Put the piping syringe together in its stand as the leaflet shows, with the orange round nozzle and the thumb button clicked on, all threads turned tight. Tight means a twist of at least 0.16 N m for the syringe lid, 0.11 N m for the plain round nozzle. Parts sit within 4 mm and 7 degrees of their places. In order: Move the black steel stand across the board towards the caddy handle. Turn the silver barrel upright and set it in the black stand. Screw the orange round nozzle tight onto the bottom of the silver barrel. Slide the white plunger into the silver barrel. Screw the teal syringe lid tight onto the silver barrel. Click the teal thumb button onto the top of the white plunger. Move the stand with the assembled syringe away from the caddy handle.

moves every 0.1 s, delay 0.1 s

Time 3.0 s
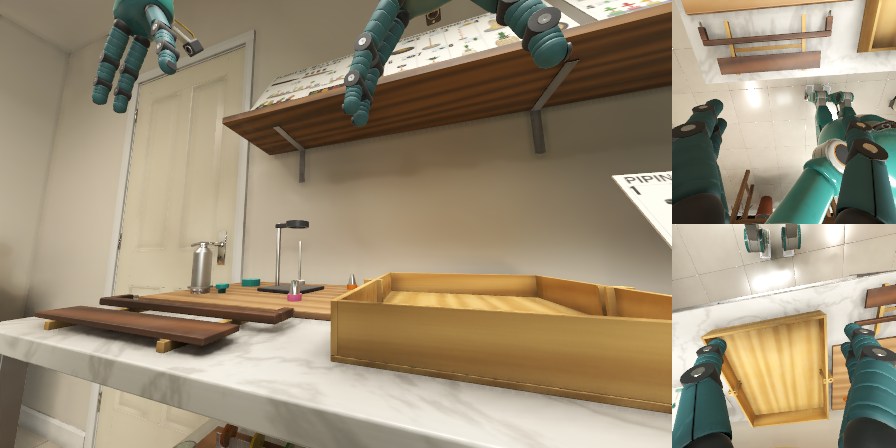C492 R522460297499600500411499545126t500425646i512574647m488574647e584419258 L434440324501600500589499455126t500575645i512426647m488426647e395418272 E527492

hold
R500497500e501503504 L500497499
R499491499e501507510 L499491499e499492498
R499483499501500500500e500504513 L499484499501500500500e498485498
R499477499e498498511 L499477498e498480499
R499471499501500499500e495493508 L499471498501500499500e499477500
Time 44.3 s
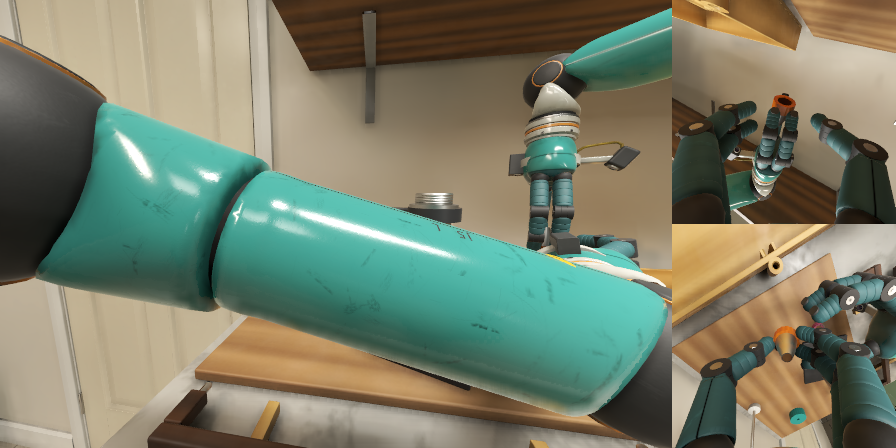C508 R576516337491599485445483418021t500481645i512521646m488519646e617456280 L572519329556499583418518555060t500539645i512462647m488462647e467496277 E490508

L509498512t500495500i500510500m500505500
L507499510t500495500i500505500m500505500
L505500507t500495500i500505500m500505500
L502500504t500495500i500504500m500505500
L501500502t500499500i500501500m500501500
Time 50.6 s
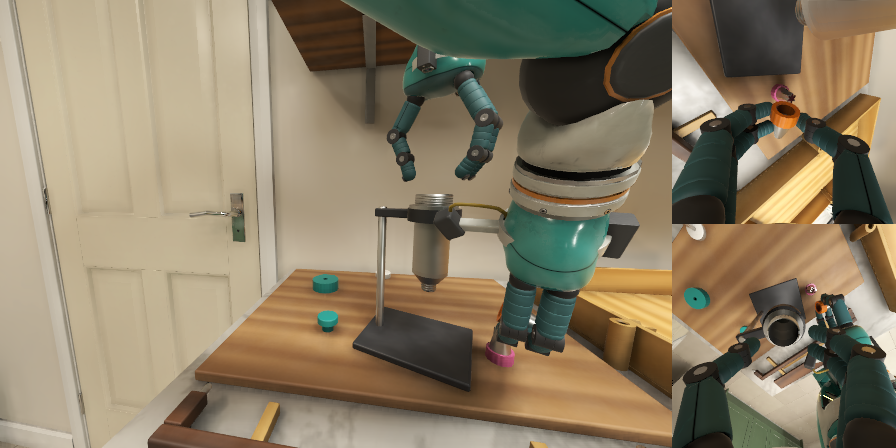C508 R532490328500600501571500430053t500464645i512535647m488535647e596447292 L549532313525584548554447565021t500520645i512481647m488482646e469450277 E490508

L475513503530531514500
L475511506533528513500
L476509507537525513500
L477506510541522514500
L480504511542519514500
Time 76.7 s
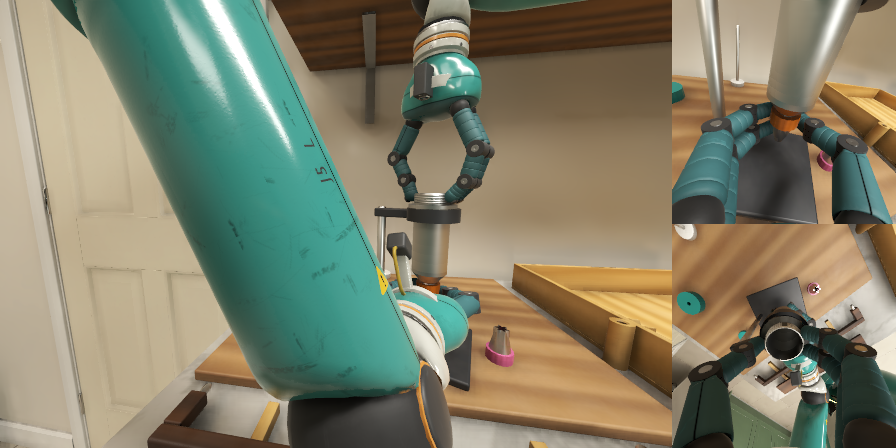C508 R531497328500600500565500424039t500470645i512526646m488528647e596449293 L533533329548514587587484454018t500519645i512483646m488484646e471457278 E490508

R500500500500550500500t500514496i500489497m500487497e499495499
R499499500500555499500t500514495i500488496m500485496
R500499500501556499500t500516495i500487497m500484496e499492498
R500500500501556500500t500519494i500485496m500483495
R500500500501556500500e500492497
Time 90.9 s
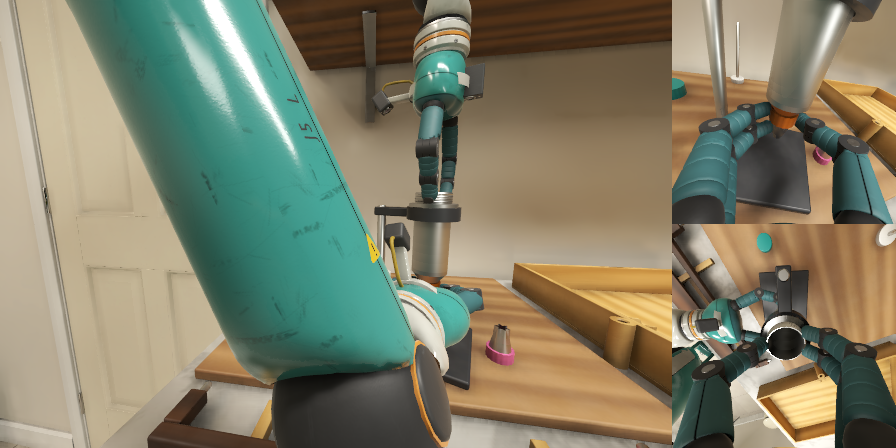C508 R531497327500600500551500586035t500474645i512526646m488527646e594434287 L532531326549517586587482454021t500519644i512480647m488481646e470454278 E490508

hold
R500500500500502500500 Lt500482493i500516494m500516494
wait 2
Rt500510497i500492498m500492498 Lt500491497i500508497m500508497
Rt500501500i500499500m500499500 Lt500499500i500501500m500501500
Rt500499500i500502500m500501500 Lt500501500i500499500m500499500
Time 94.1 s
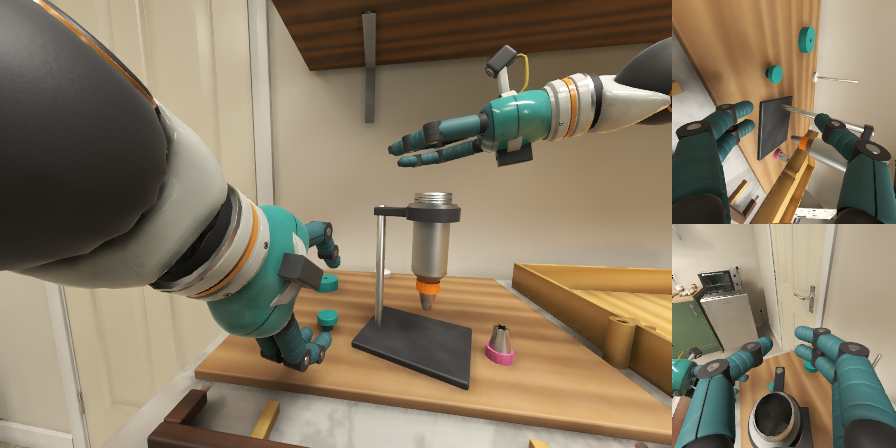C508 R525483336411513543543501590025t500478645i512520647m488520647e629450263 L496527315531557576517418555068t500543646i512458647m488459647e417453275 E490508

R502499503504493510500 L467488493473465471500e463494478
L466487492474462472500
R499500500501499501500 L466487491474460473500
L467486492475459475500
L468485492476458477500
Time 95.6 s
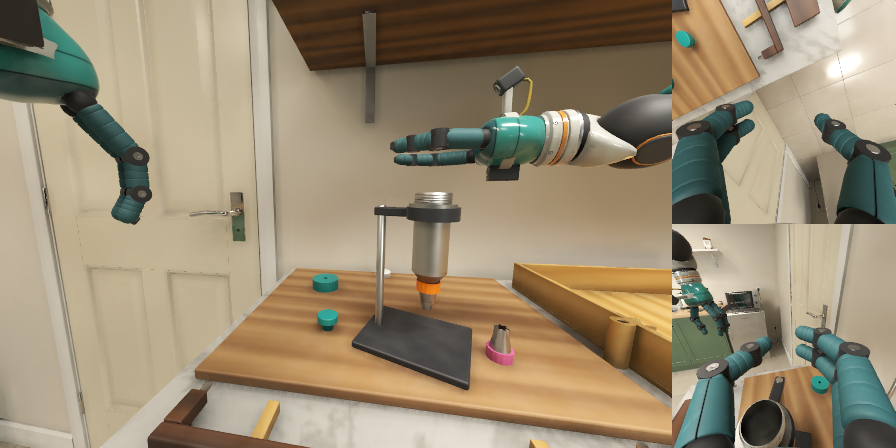C508 R525483337406500534534500594026t500478645i512521647m488521647e628455267 L443502301503600508446508416068t500543646i512458647m488459647e386440245 E490508

L490494499494483501500
L495497500497492501500
L498499500499497501500
hold
hold
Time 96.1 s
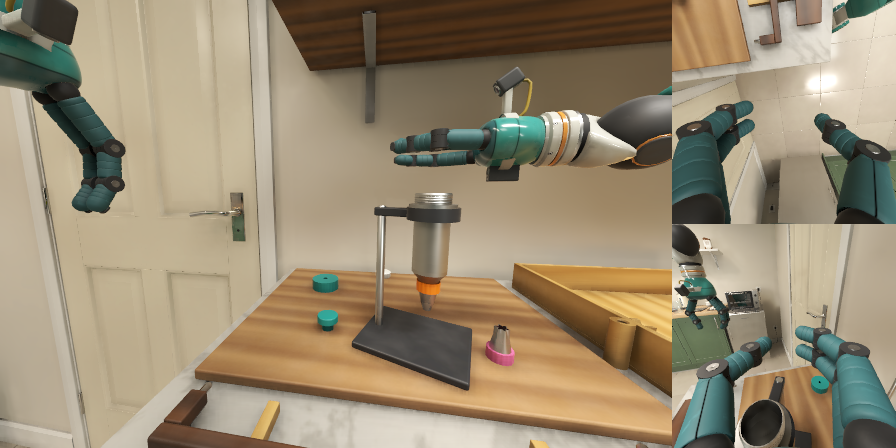C508 R525483337406500534534500594026t500478645i512521647m488521647e628455267 L439500300501600500467500406068t500543646i512458647m488459647e387438245 E490508

B500500499
B500500491
B501500477
R501500500 B501500462
B501500450
B502500440
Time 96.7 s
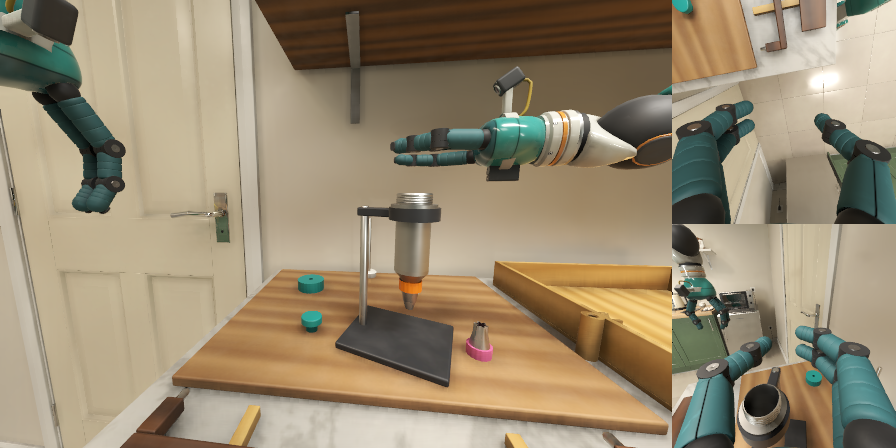C508 R525483337406500534534500594026t500478645i512521647m488521647e628455267 L439500300500600500467500406068t500543646i512458647m488459647e387438245 E490508

B502500433
B502500429
B502500429
B502500433
B501500441
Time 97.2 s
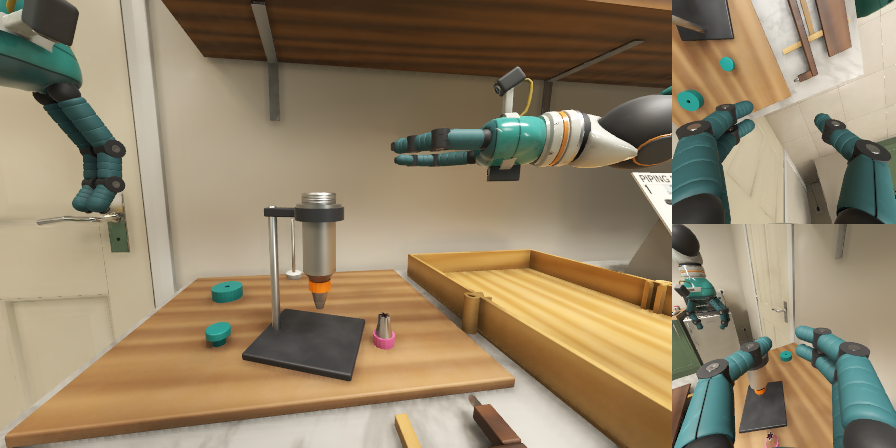C508 R525483337406500534534500594026t500478645i512521647m488521647e628455267 L439500300500600500467500406068t500543646i512458647m488459647e387438245 E490508

B501500451
B501500464
B501500478
hold
hold
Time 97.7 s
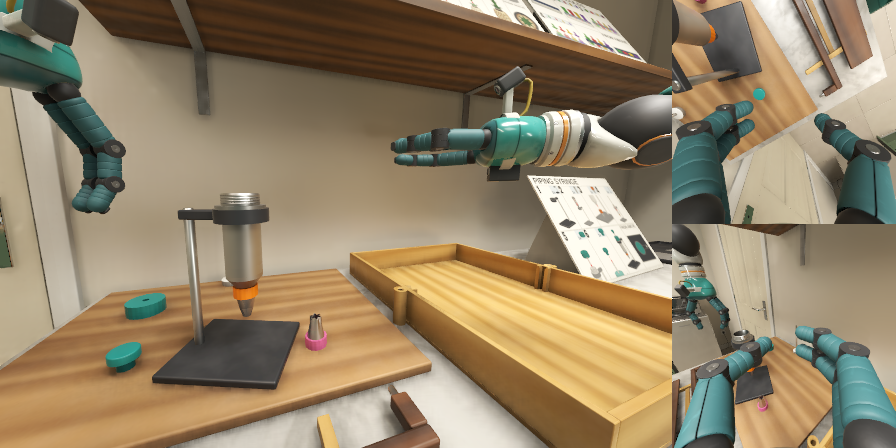C508 R525483337406500534534500594026t500478645i512521647m488521647e628455267 L439500300500600500467500406068t500543646i512458647m488459647e387438245 E490508

hold
hold
hold
R495503503
R487506506500501500500
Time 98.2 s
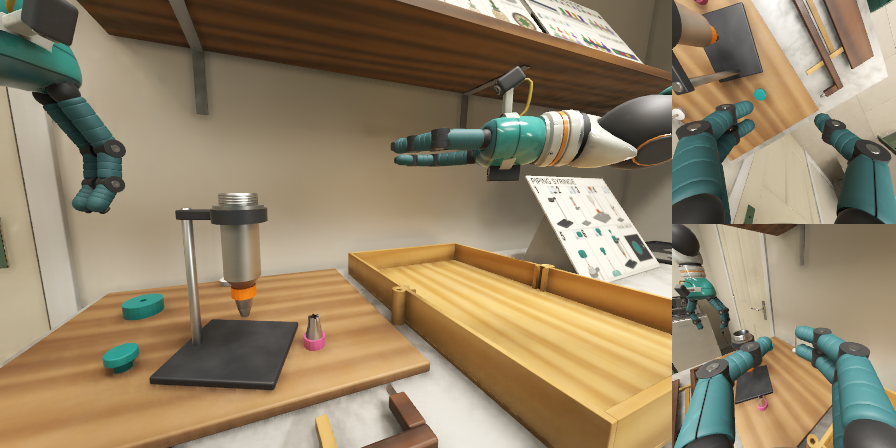C508 R525483337406500534534500594026t500478645i512521647m488521647e628455267 L439500300500600500467500406068t500543646i512458647m488459647e387438245 E490508

R476512512500502500500
R466517517500503500500
R457521521500504500500
R452523523500504500500
R450525524500504500500e464535534
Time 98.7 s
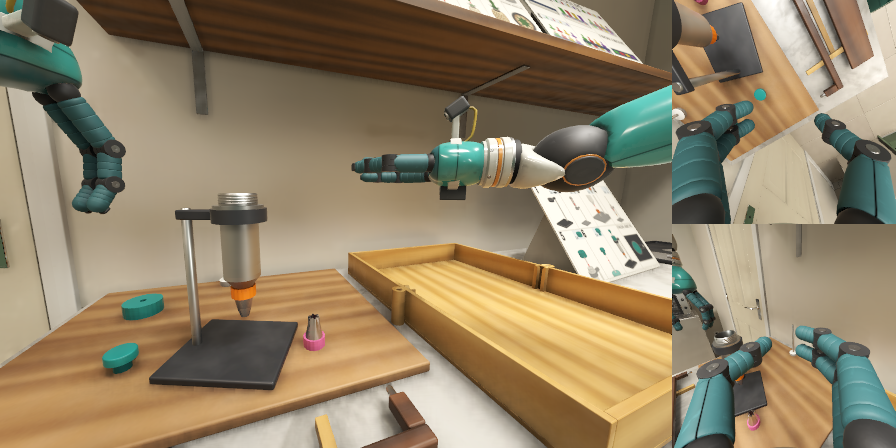C508 R510490345407500538538500593026t500478645i512521647m488521647e620463280 L439500300500600500467500406068t500543646i512458647m488459647e387438245 E490508

R450525525500505500500e460535531
R449525525500505499500
R449526525500504499500
R450524525501504500500
R450525526501505500500e445524516
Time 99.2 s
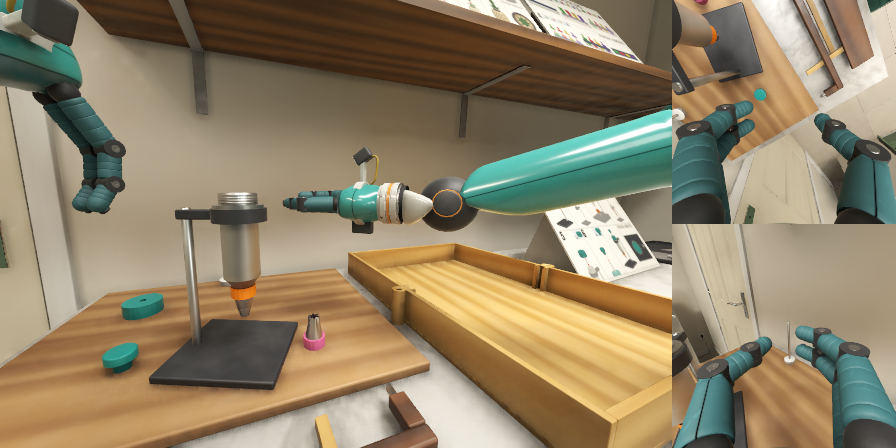C508 R482503358410500544544500590026t500478645i512521647m488521647e597482296 L439500300500600500467500406068t500543646i512458647m488459647e387438245 E490508

R451525525500505500500e442520512
R453522524500505500500e442518507
R462518520500504500500
R473514515500503500500
R485508510
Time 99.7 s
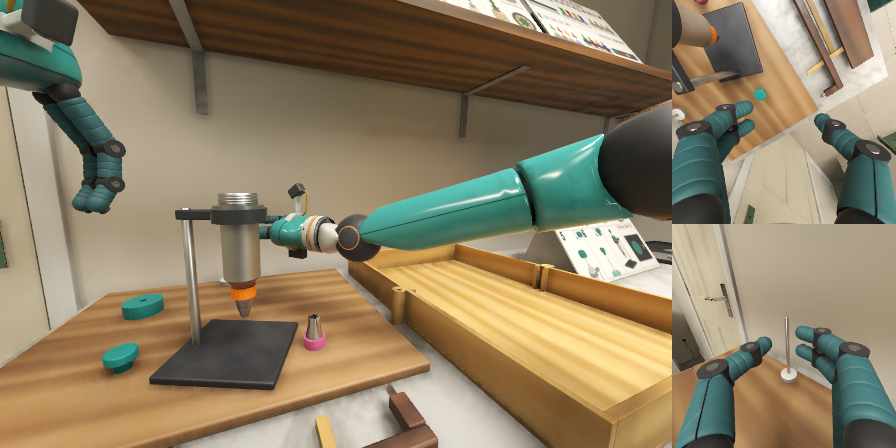C508 R457516370414500550550500586026t500478645i512521647m488521647e567493301 L439500300500600500467500406068t500543646i512458647m488459647e387438245 E490508

R493503505
hold
hold
hold
R500501500
hold
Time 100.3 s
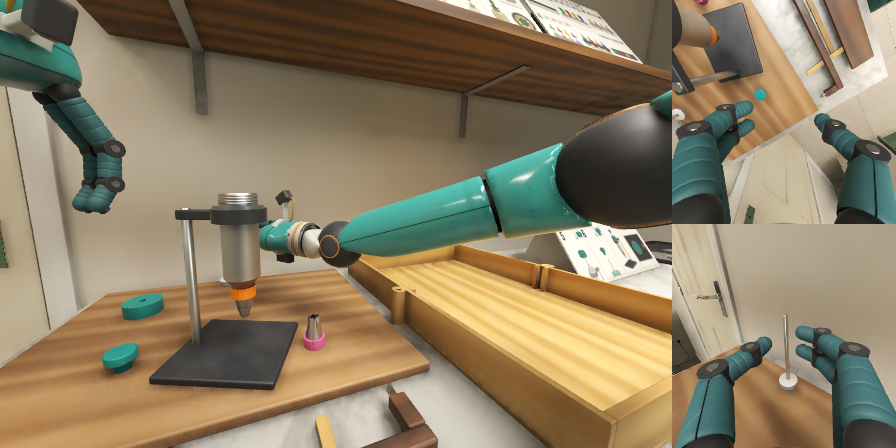C508 R453518373414500552552500586026t500478645i512521647m488521647e561494301 L439500300500600500467500406068t500543646i512458647m488459647e387438245 E490508

R500500500
hold
hold
R498500502
R495500504
R490500507
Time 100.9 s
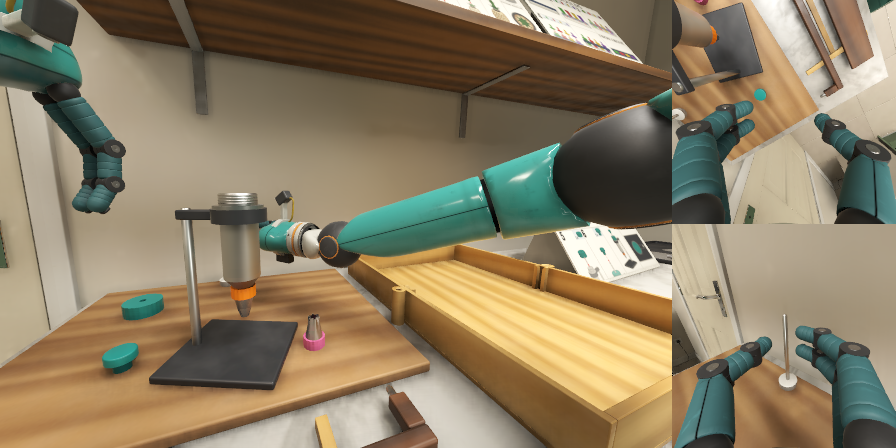C508 R452518373414500552552500586026t500478645i512521647m488521647e560494301 L439500300500600500467500406068t500543646i512458647m488459647e387438245 E490508

R486500510500501500500
R483501512
R483501512t500504500i500496500m500496500
R485500511t500502499i500498499m500498499
R488499508t500506498i500495498m500495498
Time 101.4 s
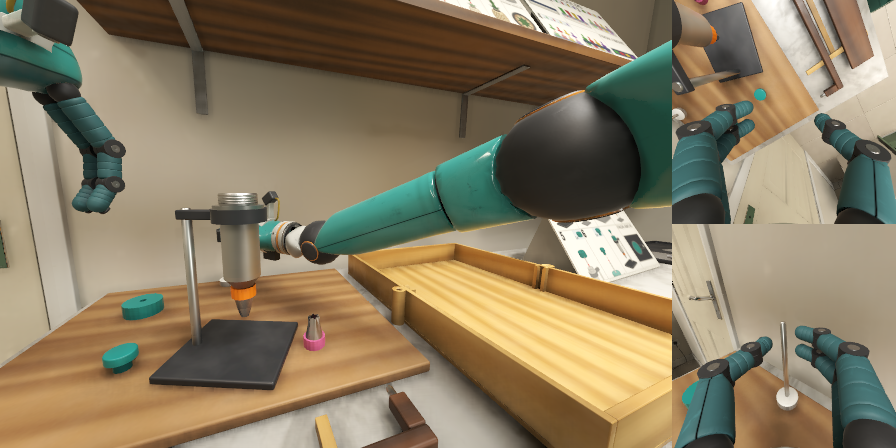C508 R444518378415500552552500585023t500479645i512519647m488519647e546492300 L439500300500600500467500406068t500543646i512458647m488459647e387438245 E490508

R492499505t500501500i500499500m500499500
R496499503t500503500i500498500m500498500
Rt500505499i500496499m500496499
Rt500499500i500500501m500500501
Rt500502500i500498500m500498500
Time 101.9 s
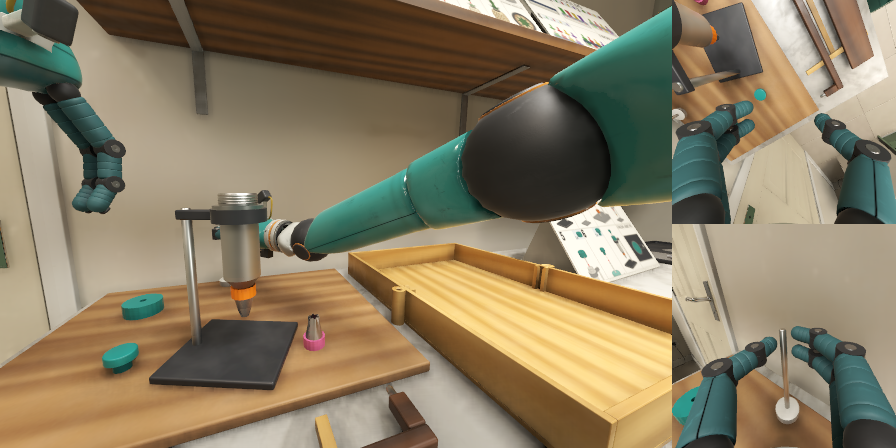C508 R441518380415500552552500585013t500485644i512515645m488515645e538492297 L439500300500600500467500406068t500543646i512458647m488459647e387438245 E490508

Rt500502501i500497501m500497501
Rt500502501
Rt500503501i500496500m500496500
Rt500504500i500495500m500495500
Rt500504500i500495500m500495500
Rt500500501i500495500m500495500
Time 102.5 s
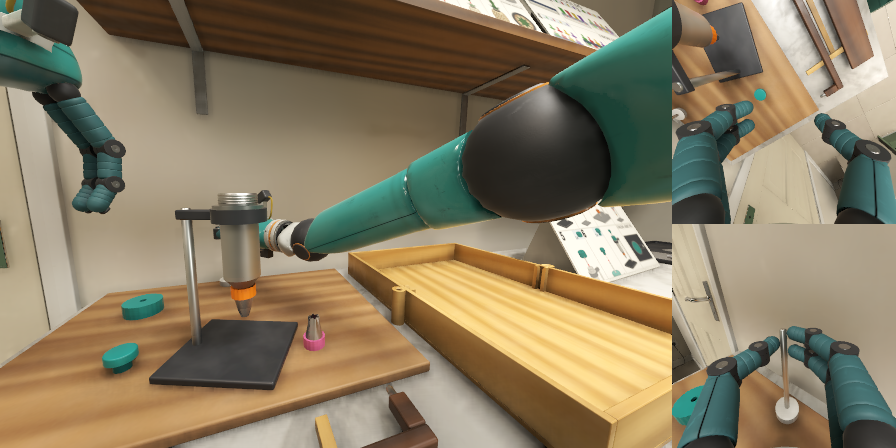C508 R441518380415500552552500585007t500487645i512511646m488511646e538492297 L439500300500600500467500406068t500543646i512458647m488459647e387438245 E490508

Rt500502499i500499499m500499499
Rt500506497i500497498m500497498
Rt500510495i500496497m500496497
Rt500509496i500494497m500494497
R499500500
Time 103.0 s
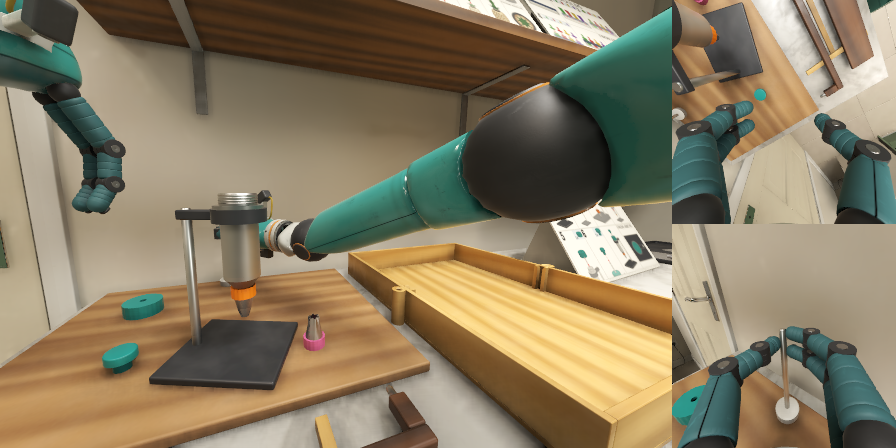C508 R441518380415500552552500585004t500489645i512510646m488510646e538492297 L439500300500600500467500406068t500543646i512458647m488459647e387438245 E490508

Rm500494498
hold
hold
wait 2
R500501500
hold
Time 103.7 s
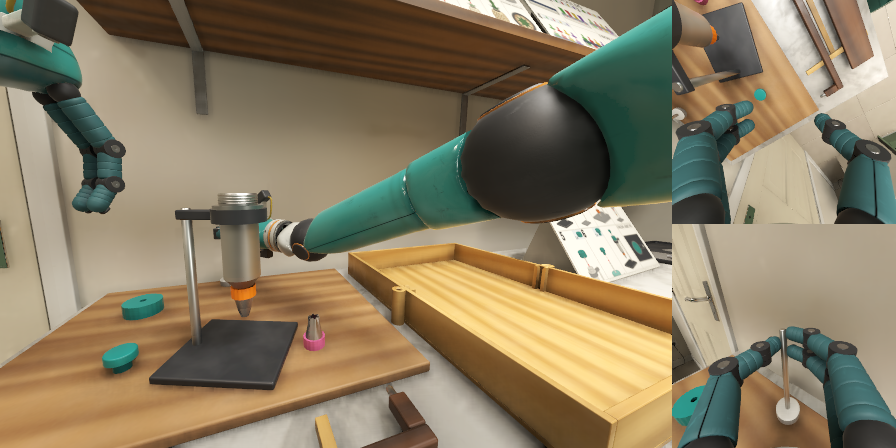C508 R441518380415500552552500585004t500489645i512510646m488510646e537492297 L439500300500600500467500406068t500543646i512458647m488459647e387438245 E490508

hold
R499498500
R499494500
R501487500
R502482498500499500500
R504475491500498500500
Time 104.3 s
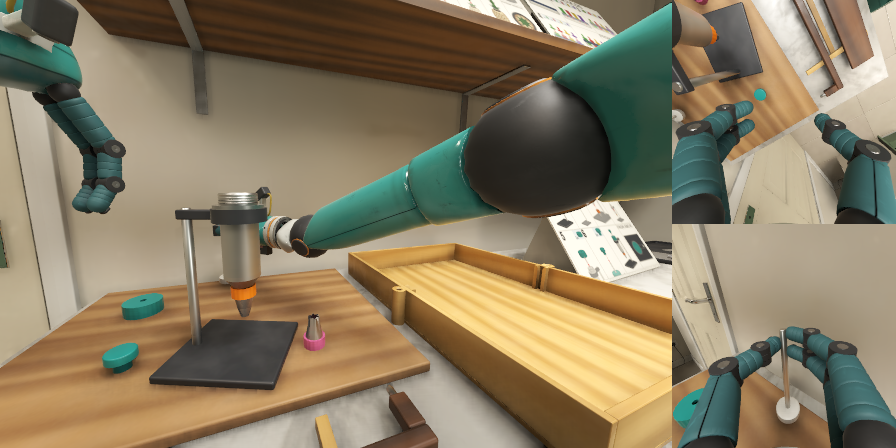C508 R441515380415500552552500585004t500489645i512510646m488510646e539491298 L439500300500600500467500406068t500543646i512458647m488459647e387438245 E490508

R507469484500497500500e534481511
R511462477500495500500e542479510
R513456471500493500500
R515454467500492500500
R516451465500492500500
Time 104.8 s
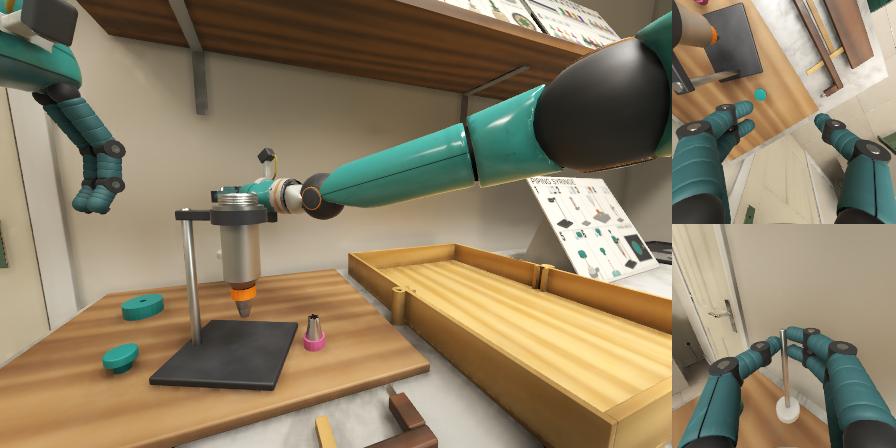C508 R445497371411500546546500589004t500489645i512510646m488510646e558482303 L439500300500600500467500406068t500543646i512458647m488459647e387438245 E490508

R517453463500492500500
R518454462500492500500
R520458460500492500500
R523462458500492500500
R526469456500493500500
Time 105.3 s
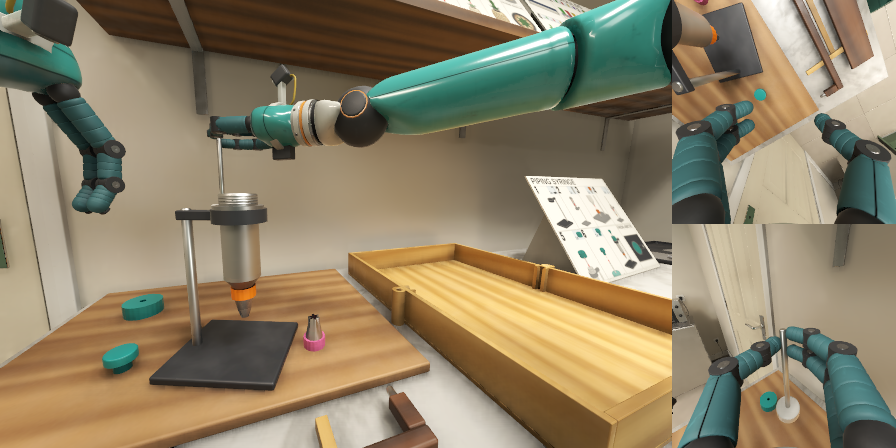C508 R455472351406500533533500594004t500489645i512510646m488510646e579464302 L439500300500600500467500406068t500543646i512458647m488459647e387438245 E490508

R527477456500493500500
R526487459500493500500
R524496465500494500500
R517501475500496500500
R510502484499497500500
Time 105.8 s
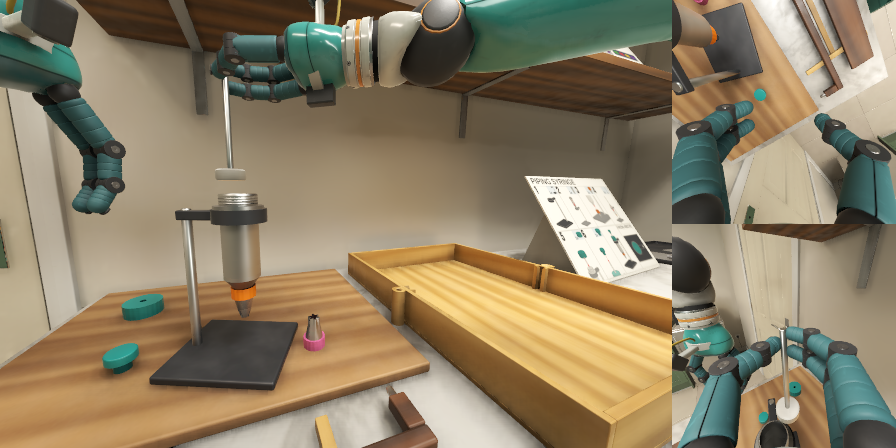C508 R470462329402500522522499598004t500489645i512510646m488510646e598456294 L439500300500600500467500406068t500543646i512458647m488459647e387438245 E490508

R504502493
hold
hold
hold
hold
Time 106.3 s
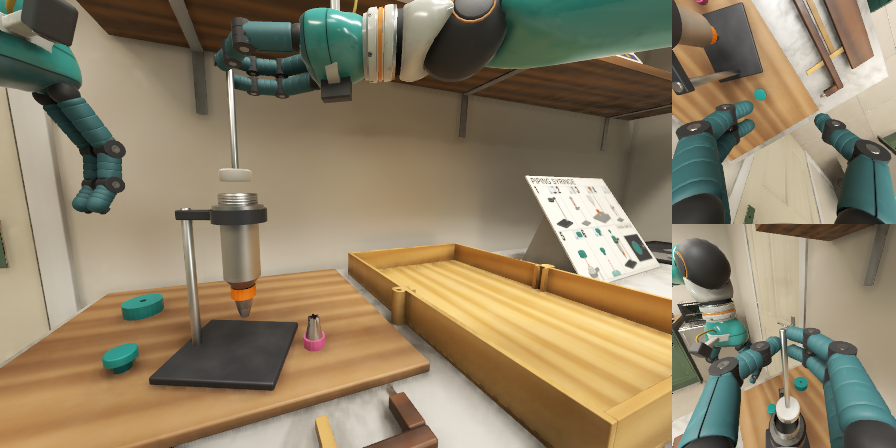C508 R473462324402500519519500598004t500489645i512510646m488510646e602458292 L439500300500600500467500406068t500543646i512458647m488459647e387438245 E490508

R500502499
R501503498
R501504498
R501506498
R500507498
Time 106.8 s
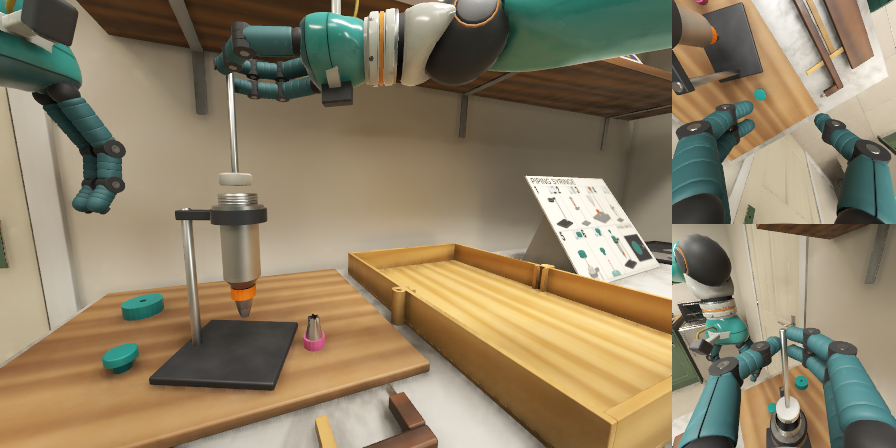C508 R473464324402500519519500598004t500489645i512510646m488510646e602458292 L439500300500600500467500406068t500543646i512458647m488459647e387438245 E490508

R500508498
R500511499
R500515500
R500519500t500507498i500494498m500493497
R500523500
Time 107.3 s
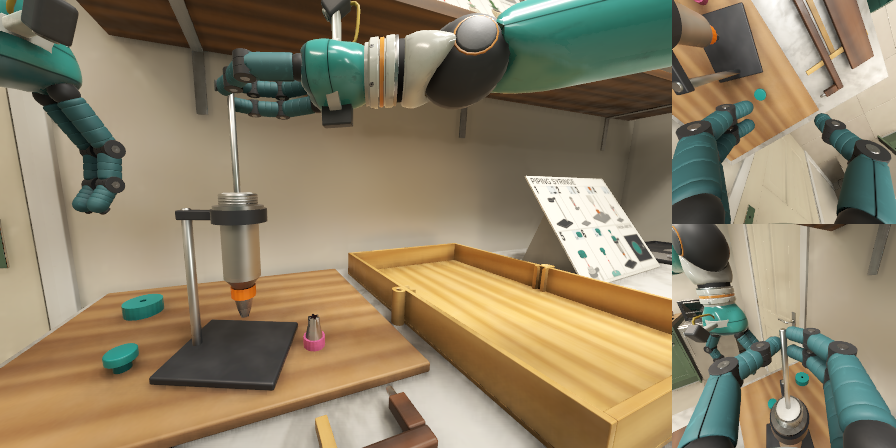C508 R473470323402500519519500598004t500489645i512510646m488510646e602460292 L439500300500600500467500406068t500543646i512458647m488459647e387438245 E490508

R500528500
R500531500
R500530499e498515503
R500525499
R500519500500500499500
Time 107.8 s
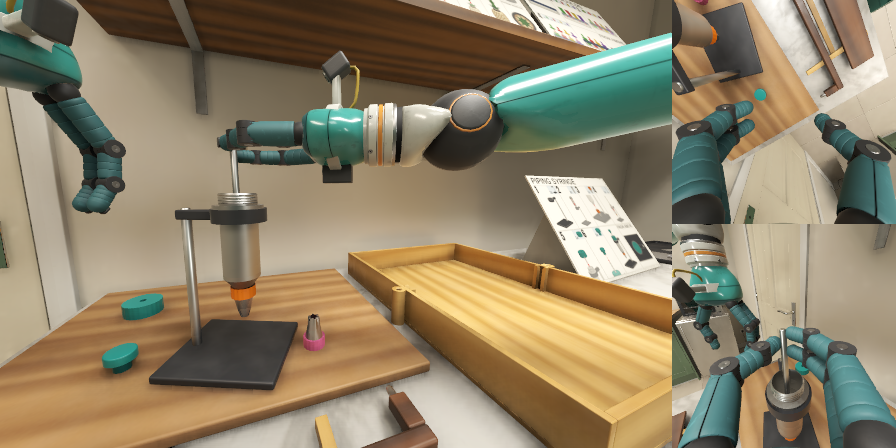C508 R473485323402500519519500598004t500489645i512509646m488510646e601468294 L439500300500600500467500406068t500543646i512458647m488459647e387438245 E490508

R500513500
R500508500
R500504500
hold
R500501500
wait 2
Rt500504499i500497499m500496499
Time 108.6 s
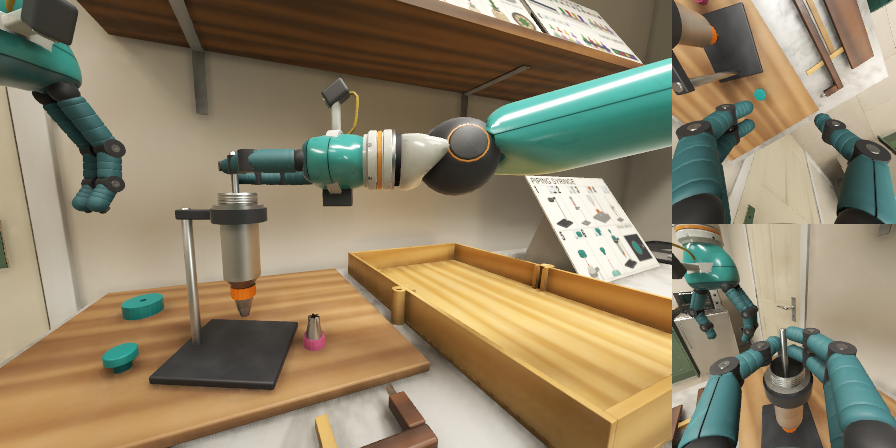C508 R473490323402501520520500598004t500489645i512510646m488510646e601472294 L439500300500600500467500406068t500543646i512458647m488459647e387438245 E490508

Rt500499500i500499500m500499500
Rt500498500i500502500m500502500
Rt500497500i500503500m500503500
Rt500497500i500504500m500504500
Rt500495500i500506500m500506500
Ri500505500
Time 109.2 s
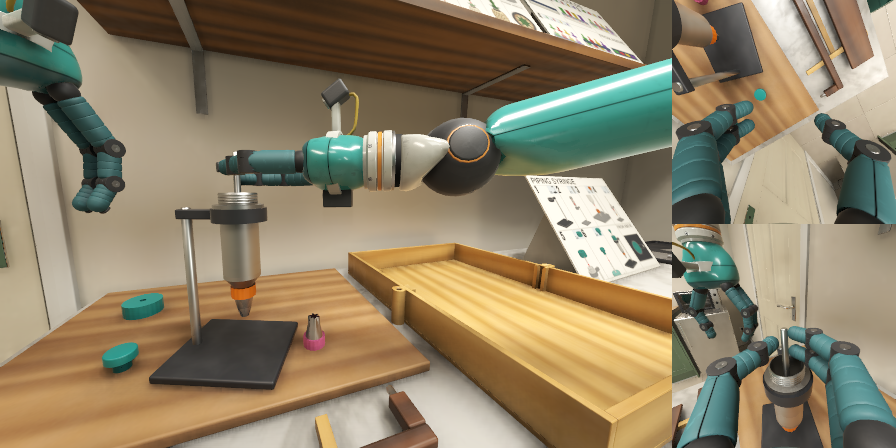C508 R473491323402501520520500598011t500485646i512513647m488513647e601472294 L439500300500600500467500406068t500543646i512458647m488459647e387438245 E490508

Rt500497500i500504500m500504500
hold
hold
R501500500 L499502503500498500500
R504500499 L497505507500494500500
R510500498 L493512516500487500500
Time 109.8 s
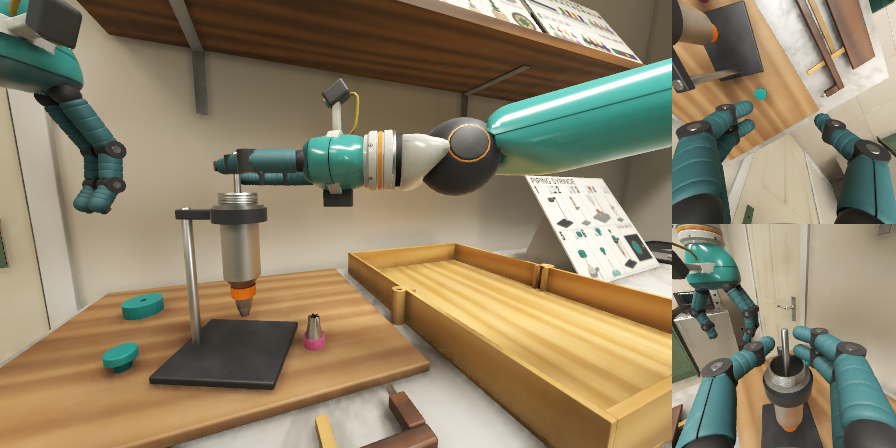C508 R473490323402501520520500598019t500481646i512518647m488518647e601472294 L438500301500600500469500405068t500543646i512458647m488459647e387438246 E490508

R515500498 L488519527500478500500
R520504499500499500500t500492500i500508500m500508500 L485526537500471500500
R526509501500498501500t500484500i500516500m500516500 L482531543500466500500
R530516503500497501500t500483500i500517500m500517500 L480534547500463500500e516516525
R530524505500495501500 L479534548500461500500e520518527
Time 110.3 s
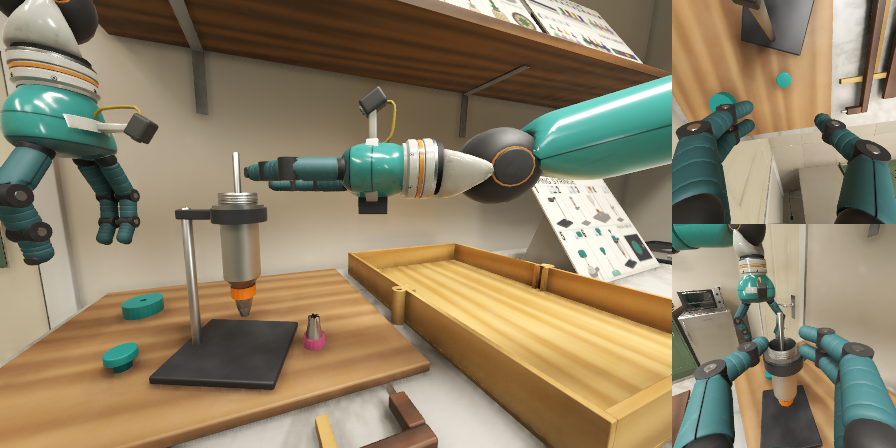C508 R484493323402500518518500598040t500471646i512527647m488528647e609472290 L431513319501600499518499402068t500543646i512458647m488459647e391444254 E490508

R526527506500495500500 L480534547500461501500e523522529
R518525505500495500500m500502500 L480535547500462501500e526528530
R511518503 L481532544500465500500e529530528
R504508501500499500500 L483526538501470500500
R501503500 L487520529501477501500
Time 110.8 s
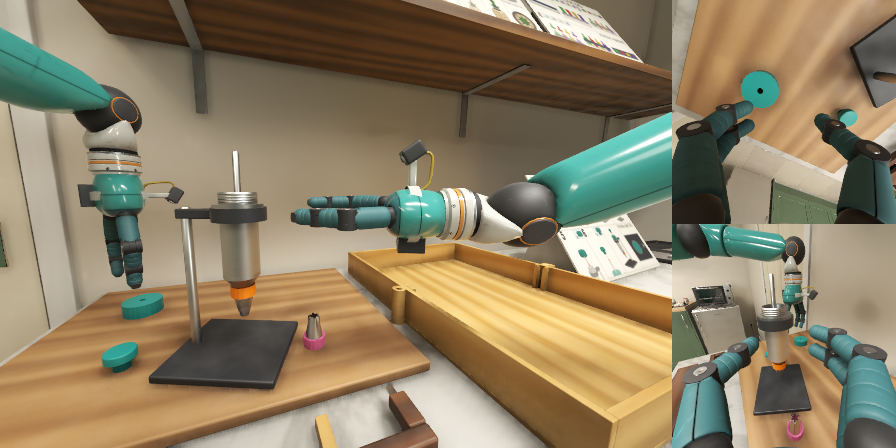C508 R494505325401500511511499599056t500463646i512536647m488536647e611469288 L420531343501600499577499436068t500543646i512458647m488459647e405458270 E490508

L492514519501485501500
L496507511501492501500
L499503504
hold
hold
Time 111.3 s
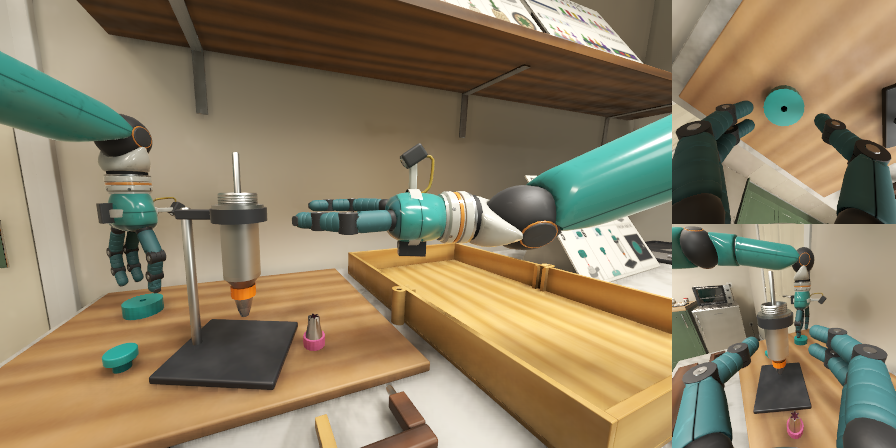C508 R494505325401500511511500599056t500463646i512536647m488536647e611469288 L417536351500600500588500452068t500543646i512458647m488459647e415467277 E490508

hold
hold
L500504500
L500508499500499499500
L500513498
L499516499t500497500i500503500m500502500
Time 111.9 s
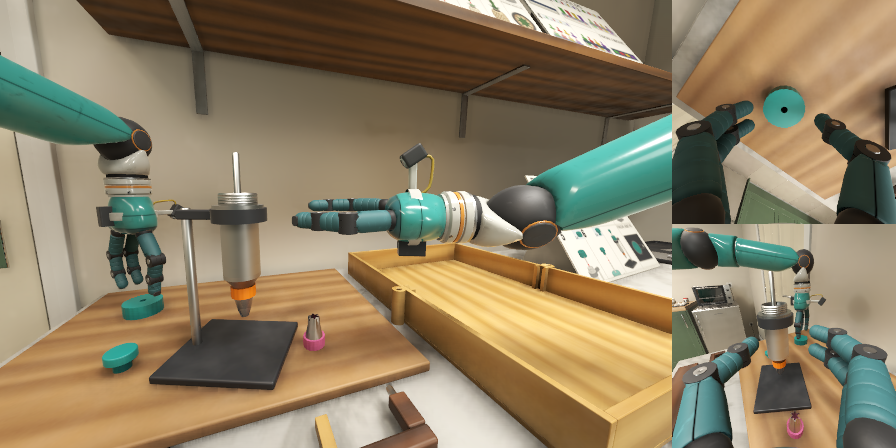C508 R494505325401500511511500599056t500463646i512536647m488536647e611469288 L417538350500600500588500453068t500543646i512458647m488459647e415468276 E490508

L500518499t500495500m500503500
L500517499t500497500m500502500
L500511499t500494499i500504499m500505499
L500506500t500501500i500500499m500501500
Lt500501500i500499500
